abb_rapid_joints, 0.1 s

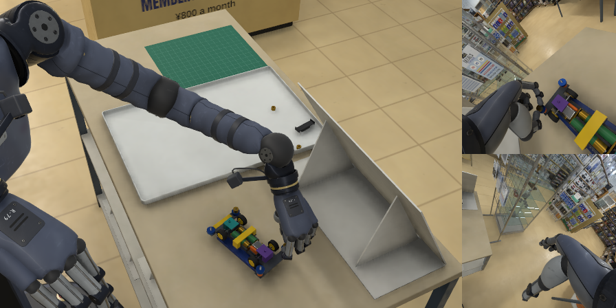R joints 112 52 -75 118 84 -97 65, 472 -189 468, 0 0 -100, 100 0 0, 96, tips 15 -12 123, 21 106 124, 4 106 125, -13 107 122, -28 104 102. L joints 32 35 -28 77 61 -62 -31, 604 264 45, 0 0 -100, -75 66 0, 0, tips 9 -36 107, 26 -55 108, 6 -44 73, -10 -42 64, -22 -40 59. Torso joints 735. Base. Camera 789 -417 1010, -30 65 -70, 91 42 0
T_ROB_R: MoveAbsJ [112.3,52.0,-74.9,118.1,83.6,-97.3,64.6], vmax, fine, tool0;
T_ROB_R: g_MoveTo 96.0;
T_ROB_R: Set_thumb [14.9,-12.1,123.1];
T_ROB_R: Set_index [21.1,105.7,124.2];
T_ROB_R: Set_middle [3.9,106.3,125.3];
T_ROB_R: Set_ring [-12.5,106.7,121.6];
T_ROB_R: Set_little [-28.1,104.4,102.2];
T_ROB_L: MoveAbsJ [31.8,35.0,-27.8,77.0,60.6,-61.7,-30.8], vmax, fine, tool0;
T_ROB_L: g_MoveTo 0.0;
T_ROB_L: Set_thumb [9.4,-36.3,106.7];
T_ROB_L: Set_index [26.3,-55.5,107.6];
T_ROB_L: Set_middle [6.3,-43.8,72.5];
T_ROB_L: Set_ring [-9.8,-41.8,64.1];
T_ROB_L: Set_little [-21.8,-40.3,58.5];
Set_torso [735.2];
Set_base [0.0,0.0,0.0];

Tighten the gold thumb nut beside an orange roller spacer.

T_ROB_R: Set_thumb [14.9,-12.0,123.1];
T_ROB_L: MoveAbsJ [31.8,35.0,-27.8,76.9,60.6,-61.6,-30.8], vmax, fine, tool0;
T_ROB_L: g_MoveTo 2.8;
T_ROB_L: Set_thumb [8.3,-33.3,106.7];
T_ROB_L: Set_index [27.3,-59.5,107.6];
T_ROB_L: Set_middle [6.3,-43.8,71.8];
T_ROB_L: Set_ring [-9.8,-42.0,63.3];
T_ROB_L: Set_little [-21.6,-40.4,58.6];
Set_base [0.1,0.2,0.0];
